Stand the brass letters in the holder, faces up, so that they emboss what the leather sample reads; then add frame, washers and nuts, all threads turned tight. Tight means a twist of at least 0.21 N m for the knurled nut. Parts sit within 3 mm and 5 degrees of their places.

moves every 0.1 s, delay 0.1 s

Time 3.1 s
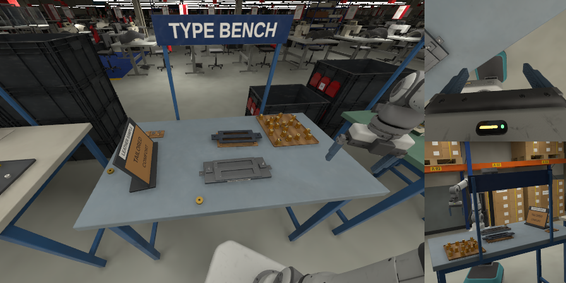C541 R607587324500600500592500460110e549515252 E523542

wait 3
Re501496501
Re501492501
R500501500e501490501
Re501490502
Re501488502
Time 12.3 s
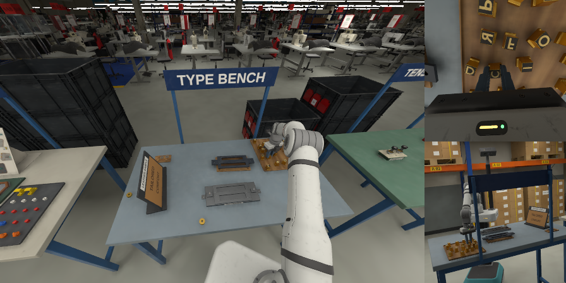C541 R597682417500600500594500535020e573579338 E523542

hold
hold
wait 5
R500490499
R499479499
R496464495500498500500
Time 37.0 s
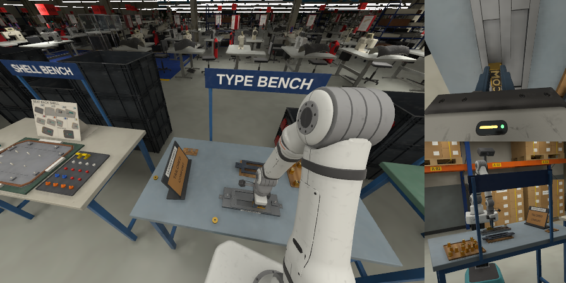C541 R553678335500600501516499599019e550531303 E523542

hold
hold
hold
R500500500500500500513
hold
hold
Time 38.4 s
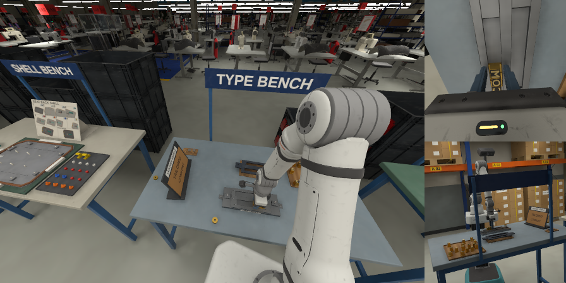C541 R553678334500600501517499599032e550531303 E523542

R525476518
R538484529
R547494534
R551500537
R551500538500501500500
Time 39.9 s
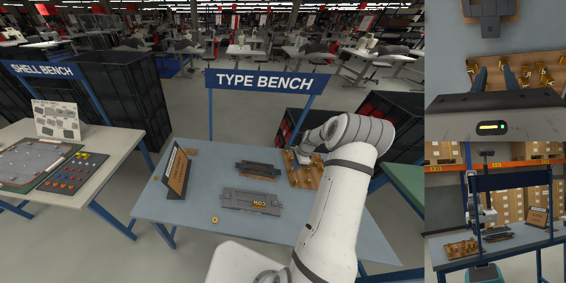C541 R622669384499600500517500598032e585555318 E523542

R542505531
R532510525
R519513515
R507513506
R501507501
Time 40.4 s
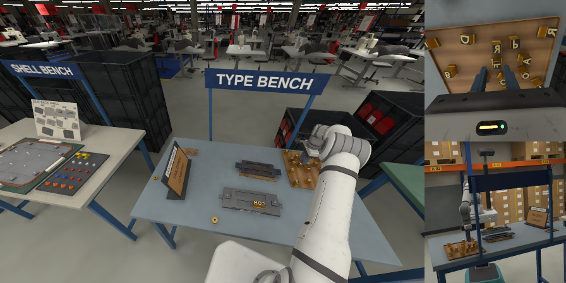C541 R642673397499600500517500598032e595576326 E523542

hold
R500500500500501500500
hold
hold
R499506500500499500500
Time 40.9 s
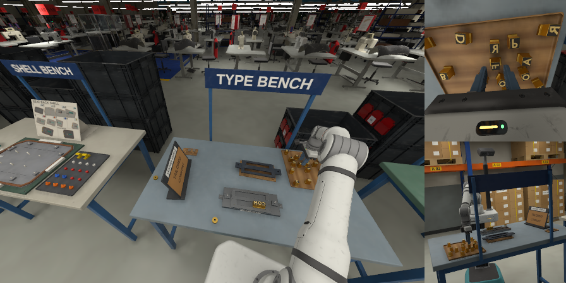C541 R642675398500600500518500598032e596577327 E523542

R500512501
R500515501500499500500
R500512500
R499508499
R500505500
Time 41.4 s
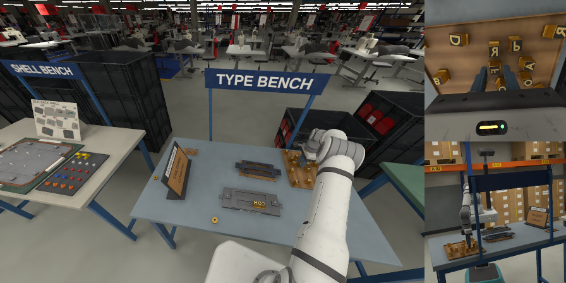C541 R642680398500600500517500599032e596580328 E523542

hold
hold
R500499500500500499468
hold
hold
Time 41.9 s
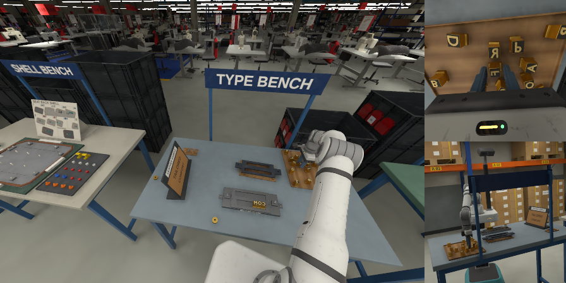C541 R642682398500600500517500599030e597581328 E523542

hold
hold
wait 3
R500491499
R499480499
R496464497500503500500
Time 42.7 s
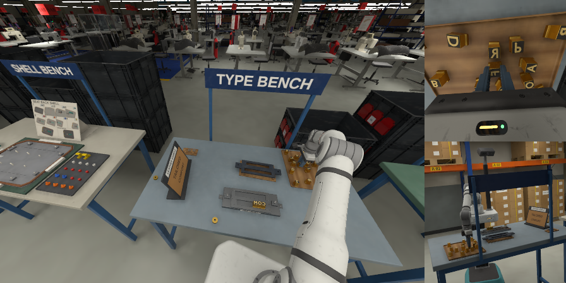C541 R642681398500600500517500599019e596580328 E523542

R490456493500509501500
R473466482500525500500
R455485470500542500500
R445497464500550500500
R445499463500551501500
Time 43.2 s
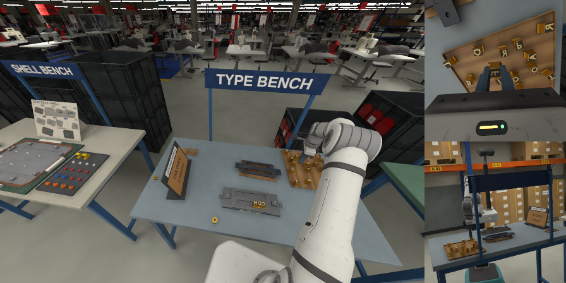C541 R631666391501600500549499587019e589561321 E523542

R446500463500552501500
R446500463499552501500
R445499463499552501500
R445499464500552501500
R446500464500552500500
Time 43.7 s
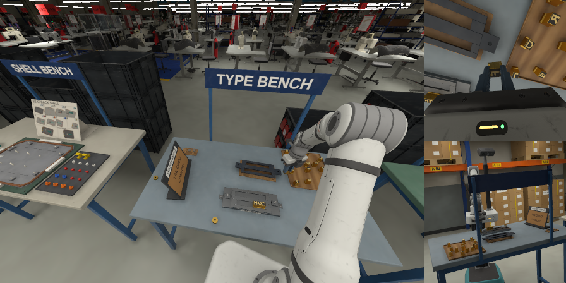C541 R602665372500600500599500511019e574542311 E523542

R446500464499552501500
R445500464499552501500
R446499463500552501500
R446499463500552500500
R446500464500552500500
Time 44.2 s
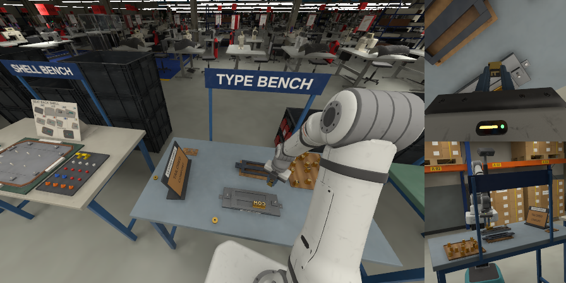C541 R571665352500600500560500420019e556529299 E523542

R447500465500551501500
R451502467500547501500
R467514476500534501500
R484527487500520501500
R496528495499509501500
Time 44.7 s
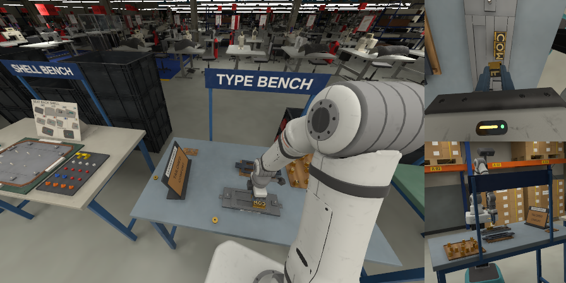C541 R549667337501600501491501400019e547526295 E523542

R501519499
R501508499
hold
hold
hold
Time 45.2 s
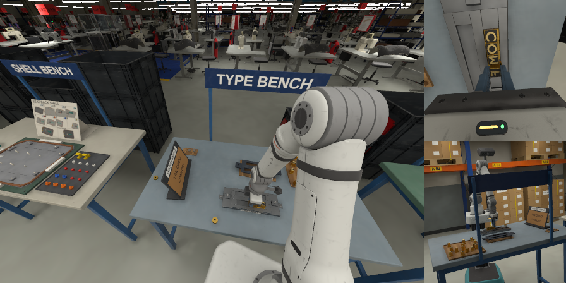C541 R547676335500600500483500401019e547530302 E523542

R500499501
hold
R500501501500501500500
R500502501
R501503500
R501505500
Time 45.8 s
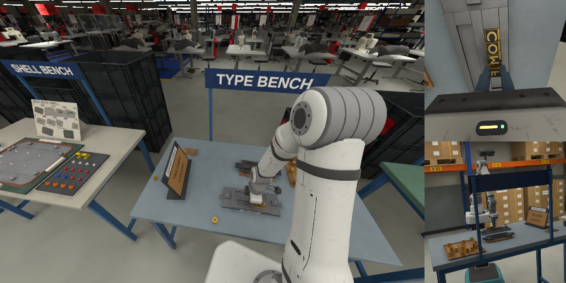C541 R547677336500600500483500402019e547531303 E523542

R501505499
R502504500
hold
hold
hold
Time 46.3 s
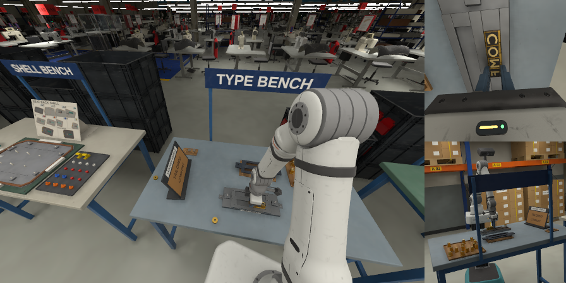C541 R548679336500600500483500402019e547532305 E523542

R500500500500500500513
hold
hold
hold
hold
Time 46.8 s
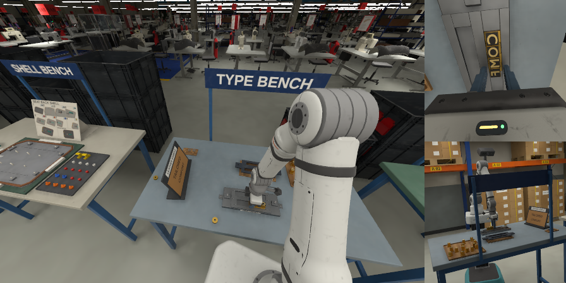C541 R548679336500600500483500402032e547532305 E523542

hold
R500492500
R502483501
R513477507500502500500
R527476516500504500500
R541485526500506500500
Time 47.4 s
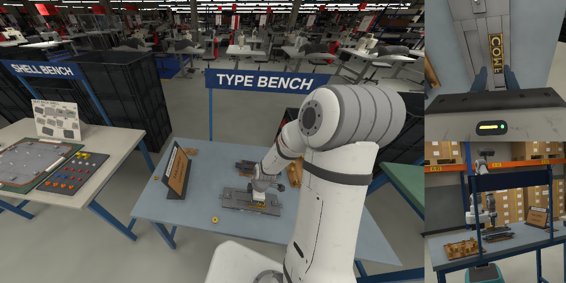C541 R554671339500600500480500402032e550528298 E523542

R549494531500508500500
R553500533500509500500
R554500534500509499500
R554500534500508499500
R554500534500508499500
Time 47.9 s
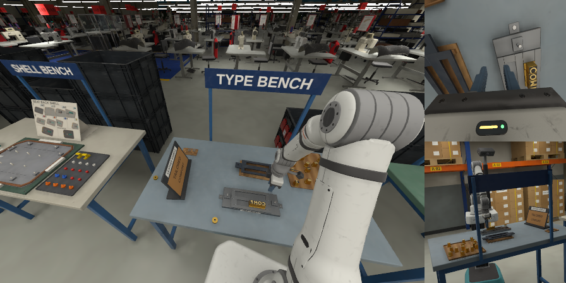C541 R581669356499600500466500406032e564534305 E523542

R554500533500508500500
R553500533500509500500
R553500533501509499500
R553500534501508499500
R554500534500508499500
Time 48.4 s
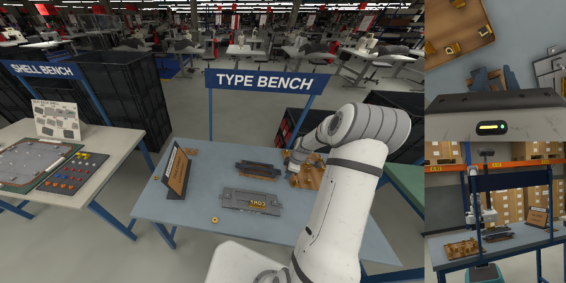C541 R607669371499600500453500412032e576543311 E523542

R554500533500509499500
R553500533500509499500
R553499534501508500500
R553500534501508500500
R552501532501508499500
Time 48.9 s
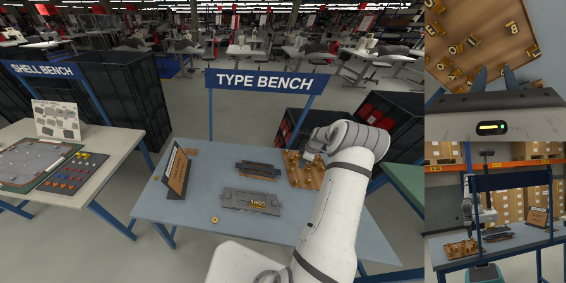C541 R635669388499600500440499420032e590561320 E523542

R545505528500507499500
R535509523500506499500
R520513514
R508513506
R501507501501500500500
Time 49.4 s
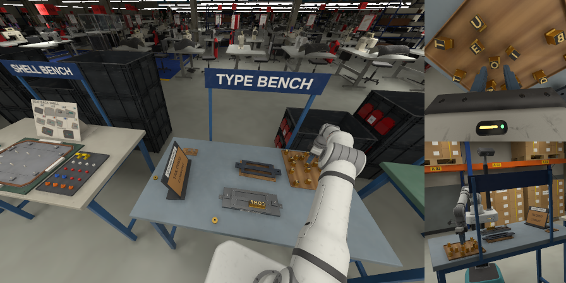C541 R653674399500600499432499427032e601586327 E523542

hold
R500500500
hold
R500501500
R500506500
R500511500500499500500
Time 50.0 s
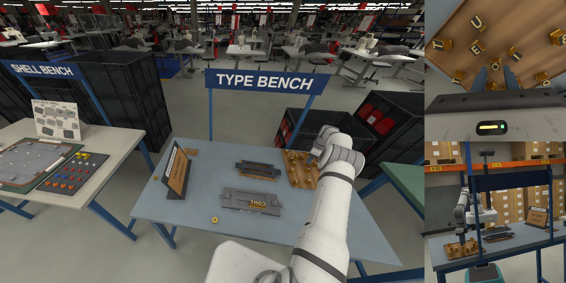C541 R654675400500600500432500427032e602588327 E523542

R500514500
R500513500
R500509500
R500505500
hold
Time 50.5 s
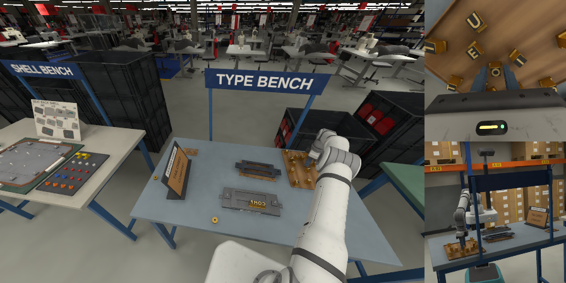C541 R654681400500600500433500426032e602592328 E523542

hold
R500499499500500500468
hold
hold
hold
hold
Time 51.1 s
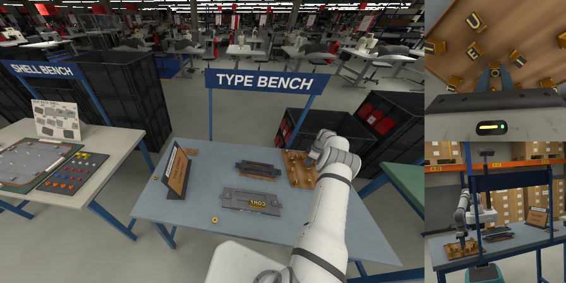C541 R654681399500600500433500426020e602592328 E523542

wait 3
R499492500
R499481500
R496464498500499500500
R490455494500498500500
R473466484500496500500
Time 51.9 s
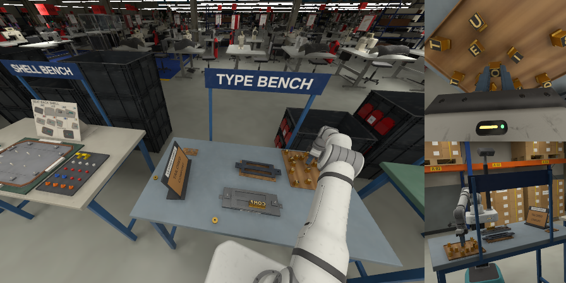C541 R652672399500600500433500425019e600582326 E523542

R456485474500494500500
R445496469500492500500
R443498467500492500500
R443500467499492500500
R444500467499492501500
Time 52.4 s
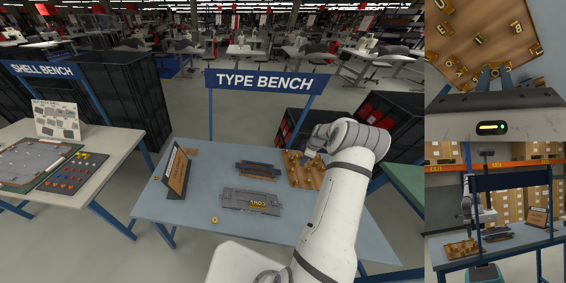C541 R631665387501600501442501419019e589558319 E523542

R443500467499492501500
R443500467500492500500
R443500467500492500500
R444500467499492501500
R445500467499492501500
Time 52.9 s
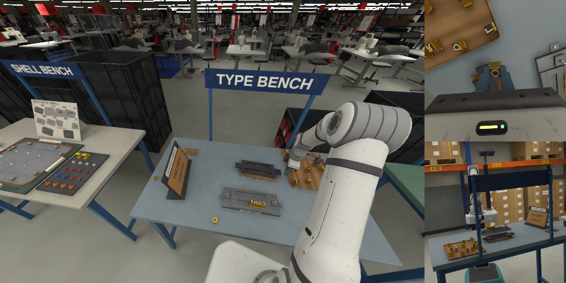C541 R598665369501600501456501410019e570538308 E523542

R444500468500492501500
R443499468500492500500
R444499468499492500500
R444500468499492501500
R444500468500492501500
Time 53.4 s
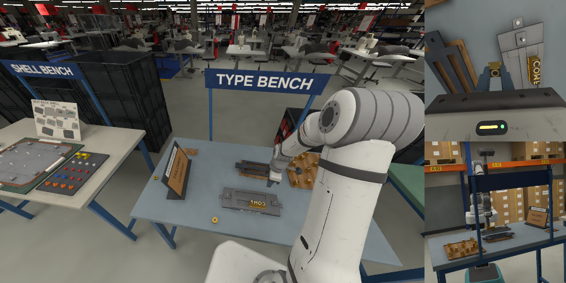C541 R571665354501600500468501405019e558531301 E523542

R444500468500492500500
R446501469500492500500
R461512476499494501500
R479525485499496501500
R493527494
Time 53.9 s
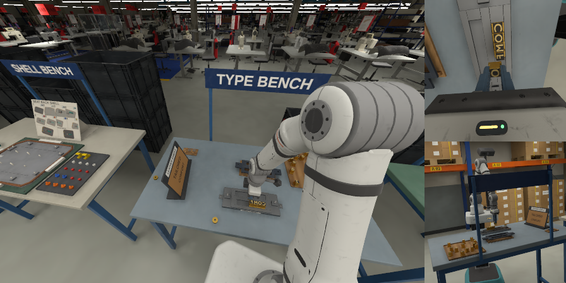C541 R544669338501600500482500402019e544527298 E523542

R499520498
R501509499
hold
R501500500
hold
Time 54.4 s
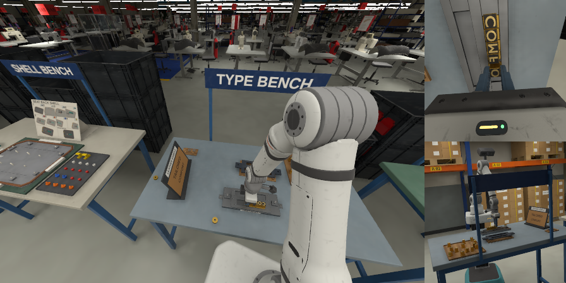C541 R543676336500600500483500401019e544530302 E523542

hold
R500500500
R500501500
R500503500
R501505500
R502505500
R502504500
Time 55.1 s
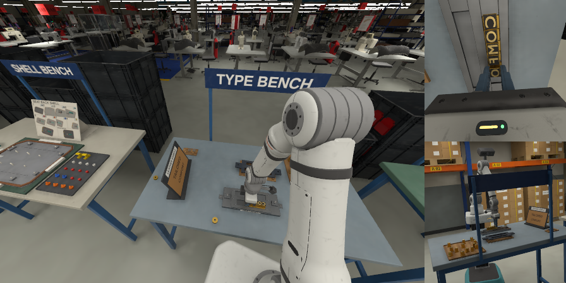C541 R543678336500600500483500401019e544531304 E523542

hold
hold
R500500500500500500513
hold
hold
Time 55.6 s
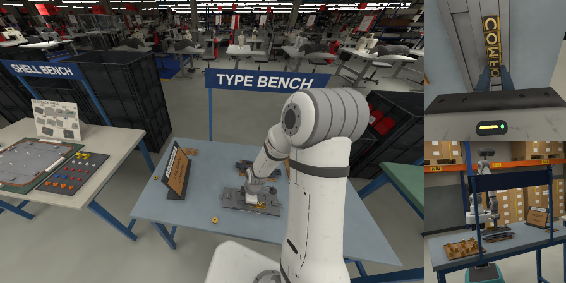C541 R543679336500600500483500401019e544532305 E523542

hold
hold
hold
R500492500
R502484501500499500500
R513477508500494500500
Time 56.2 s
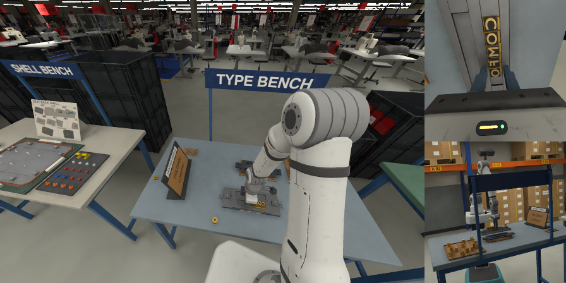C541 R543678336500600500483500401032e544531304 E523542

R526477518500487500500
R539485529500481500500
R547494535500477500500
R550500537500476500500
R551500538500475500500
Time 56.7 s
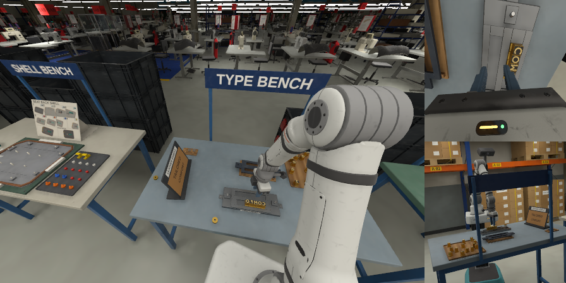C541 R558669347500600500508500400032e552530301 E523542

R551500538500474499500
R551500537500474499500
R551500537501475499500
R551500537501475500500
R551500537500475500500
